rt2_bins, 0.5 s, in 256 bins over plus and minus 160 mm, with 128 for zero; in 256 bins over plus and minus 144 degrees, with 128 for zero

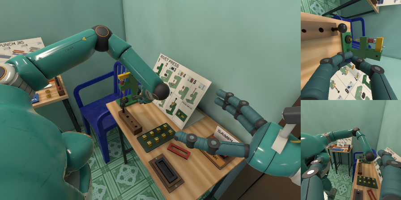R 400 -147 452, -22 97 -7, 97 23 3, 126, tips 0 -75 146, 12 74 147, -12 74 147. L 486 310 171, -1 80 -60, 8 59 80, 0, tips 0 7 144, 12 -4 145, -12 -15 146. Base. Camera 191 -274 670, 41 65 -63, 85 -53 0

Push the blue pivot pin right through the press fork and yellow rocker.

0 128 128 128 128 128 128 0 128 128 128 128 128 128 128 128 128 141 137 137 134 157 113 255 128 128 128 128 128 128 128 129 127 128 128 128
